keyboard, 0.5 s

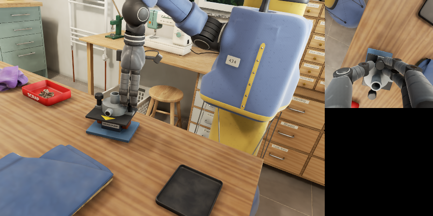R -62 353 718, 0 100 0, -5 0 -100, 22, tips 0 -23 176, 15 22 178, -15 20 178. Camera 1285, 5 46 88, 99 -11 0

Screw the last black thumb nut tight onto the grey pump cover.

> r32 z3 thumb 0 -2 0 index 0 2 0 middle 0 2 0
